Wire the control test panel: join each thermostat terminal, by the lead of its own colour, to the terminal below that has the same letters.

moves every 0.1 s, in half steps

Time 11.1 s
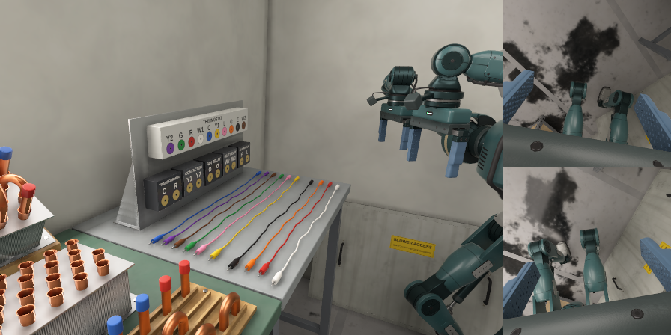C517 R612558507499600500481500598110e638515576 L594548412500600501480499598110e663507387

hold
R500496500 L500496500
R500486500e500486500 L500486500e500486500
R500472500e500472500 L500472500e500470500
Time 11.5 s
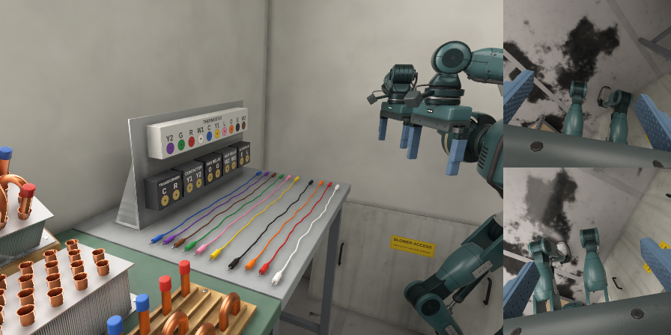C517 R612557507499600500481500598110e638514576 L594547412500600501480499598110e663506387

R500460500e500460500 L500460500e500460500
R500452500e502456499 L500452500e500458503
R500452500e502456499 L500452500e500458503
R500454500e500458500 L500454500e500458503
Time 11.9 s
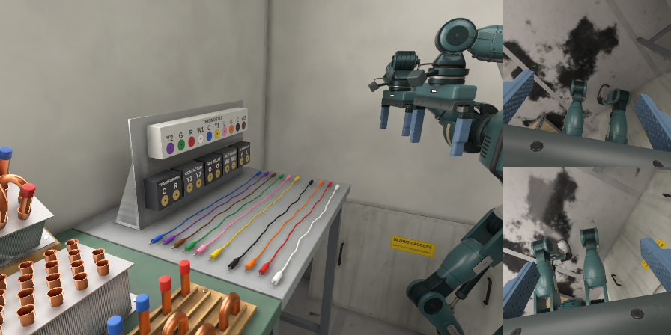C517 R612546507499600500481500598110e639505576 L594536412500600501480499598110e663497387

R500456500e500460500 L500456500e500458500
R500462500e498460501 L500462500e499460498
R500460500e500458500 L500460500e499458498
R500458500e500458500 L500458500e500458500
